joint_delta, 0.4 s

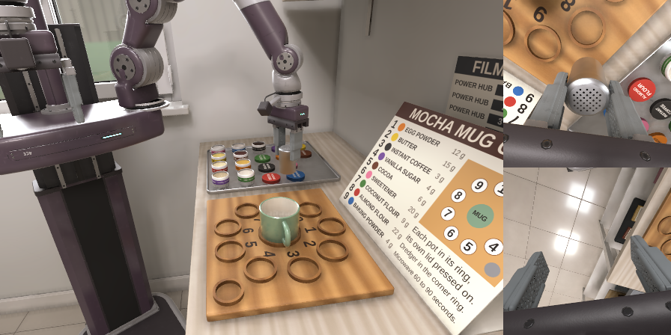R joints -24 2 10 114 0 55 24, 345 -59 330, 0 0 -100, 0 100 0, 94. L joints 37 27 25 96 0 32 54, 375 428 154, 0 0 -100, -100 -2 0, 44. Torso joints 811. Base. Camera 893 -67 436, -74 54 -41, 61 79 -5

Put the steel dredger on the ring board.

R500500500501501500499500 L353497502500511497593490 B500500500
